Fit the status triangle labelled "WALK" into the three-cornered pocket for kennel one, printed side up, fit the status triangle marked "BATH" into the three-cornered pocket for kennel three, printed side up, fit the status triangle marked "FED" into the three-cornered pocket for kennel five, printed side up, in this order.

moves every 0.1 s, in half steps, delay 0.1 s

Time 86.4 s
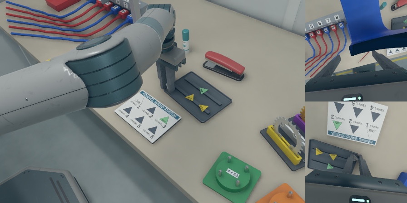C548 R496670410500600500427500569034e472575332 L444609466500600500557500418128e364558493

R498490501
R497488500500506500500
R497490500500514500500
R496494498500530500500
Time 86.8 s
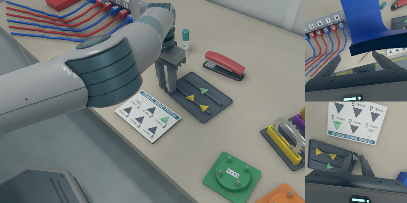C548 R496669410500600500429500570034e472575332 L444609466500600500557500418128e364558493

R496496498500544500500
R497498500500542500500
R497498500500532500500
R497498500500518500500
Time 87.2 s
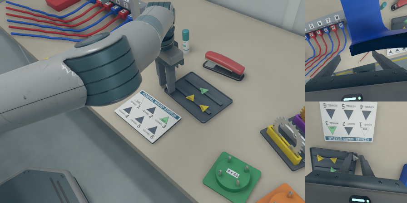C548 R496668410500600500445500584034e472574332 L444609466500600500557500418128e364558493

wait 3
R497496500
hold
R498496497
hold
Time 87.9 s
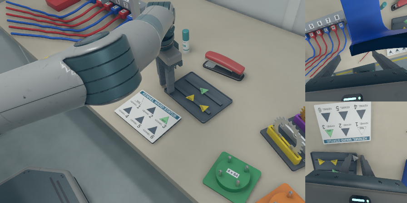C548 R496668410500600500450500587034e472574332 L444609466500600500557500418128e364558493

R498496494
R498498491
R499498486
R500498483
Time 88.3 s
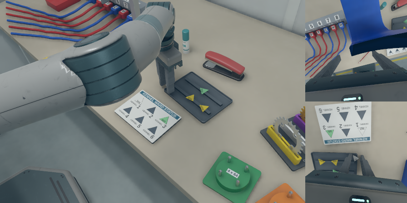C548 R496668409500600500450500587034e472574331 L444609466500600500557500418128e364558493

R501498482
R500498483
R500498483
R499496486
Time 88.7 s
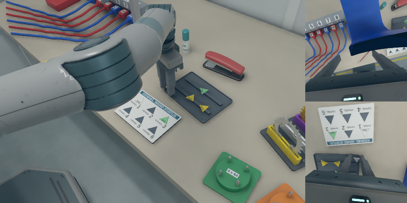C548 R496668407500600500450500587034e473573328 L444609466500600500557500418128e364558493

R499496488500502500500
hold
R496498498
R497498502
